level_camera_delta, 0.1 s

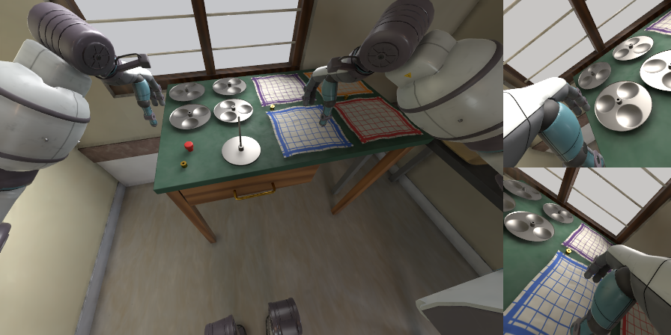R 207 327 469, 0 100 -1, -20 1 98, 88, tips 22 3 153, 33 109 155, 9 113 154. L -316 333 477, 0 100 0, 18 0 -98, 87, tips 22 -3 153, 33 -109 155, 9 -112 154. Base. Head -14 54. Camera 1228, 0 81 59, 100 0 0

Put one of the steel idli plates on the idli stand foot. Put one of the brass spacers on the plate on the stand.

R481505521501502500481t500511500i500490500m500490500 L512502512501504499482t500489500i501510500m500510500
